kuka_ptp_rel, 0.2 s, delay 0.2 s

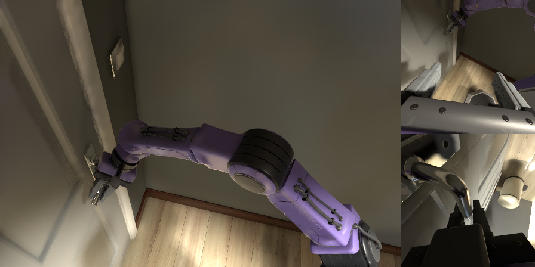R joints 133 7 -17 82 77 -57 34, 650 -295 1003, 44 46 -77, -84 -10 -54, 20. L joints 147 54 78 111 124 73 -30, 394 55 1331, 23 -72 -66, -94 -33 3, 94. Torso joints 761. Camera 387 -11 1784, 4 -58 -82, -97 -20 10

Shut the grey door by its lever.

R: PTP_REL {A1 2.25, A2 0.74, A3 -1.07, A4 1.55, A5 -0.30, A6 -1.35, A7 0.31}
R: GRIP(46.1)
L: PTP_REL {A1 0.14, A2 -0.03, A3 0.09, A4 0.16, A5 0.02, A6 -0.05, A7 0.21}
